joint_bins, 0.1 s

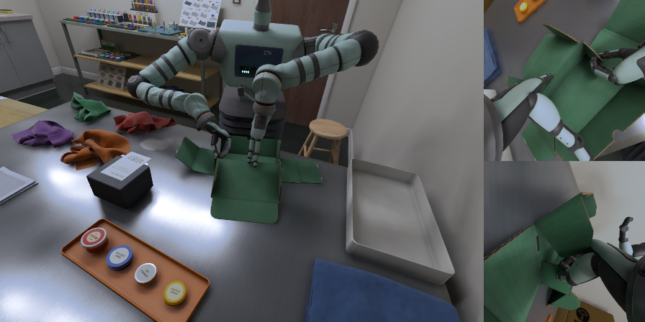R joints 40 57 -47 126 42 -46 -18, 486 -104 43, 78 3 -63, -3 100 0, 0, tips 8 31 104, 16 42 105, 2 41 105. L joints 110 38 -96 95 121 -82 97, 462 11 97, -52 4 -85, -85 7 52, 81, tips 13 31 89, 23 -123 78, 3 -135 76. Torso joints 191. Base. Camera 1133 -25 509, -80 -1 -59, -6 100 7

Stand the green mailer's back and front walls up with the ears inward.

128 128 128 128 128 128 128 0 128 128 128 128 128 128 128 128 128 128 128 128 128 128 128 128 254 128 128 128 128 128 128 128 128 128 128 128 128 128
